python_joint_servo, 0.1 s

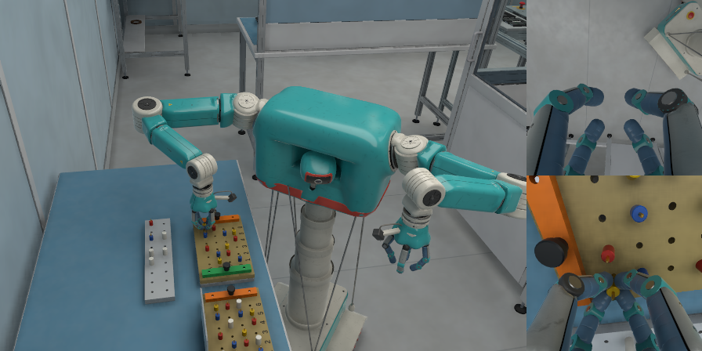R joints 72 71 -75 130 85 -80 91, 348 -254 57, -1 0 -100, 96 -28 -1, 8, tips 0 -11 123, 10 0 124, 0 11 123, -12 0 123. L joints 78 81 -50 108 -76 105 -42, 418 353 244, 1 0 -100, 0 -100 0, 32, tips 0 22 123, 22 0 123, 0 -23 124, -23 0 123. Torso joints 406. Base. Camera 1323 415 1045, -74 -36 -56, -46 89 4
right.servo_j([1.253, 1.238, -1.303, 2.276, 1.481, -1.400, 1.589])
right.gripper.move(0.008)
right.move_thumb(0.000, -0.011, 0.123)
right.move_index(0.010, 0.000, 0.124)
right.move_middle(0.000, 0.011, 0.123)
right.move_ring(-0.012, 0.000, 0.123)
left.servo_j([1.355, 1.407, -0.878, 1.885, -1.318, 1.828, -0.731])
left.gripper.move(0.032)
left.move_thumb(0.000, 0.022, 0.123)
left.move_index(0.022, 0.000, 0.123)
left.move_middle(0.000, -0.023, 0.124)
left.move_ring(-0.023, 0.000, 0.123)
torso.move(0.406)
base.move(0.000, 0.000, 0.000)

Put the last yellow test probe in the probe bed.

right.servo_j([1.239, 1.231, -1.311, 2.274, 1.460, -1.391, 1.592])
right.gripper.move(0.000)
right.move_thumb(0.000, -0.006, 0.121)
right.move_index(0.004, 0.000, 0.121)
right.move_middle(0.000, 0.005, 0.120)
right.move_ring(-0.005, 0.000, 0.120)
left.servo_j([1.354, 1.407, -0.878, 1.886, -1.318, 1.827, -0.731])
left.move_thumb(0.000, 0.023, 0.123)
left.move_middle(0.000, -0.023, 0.123)
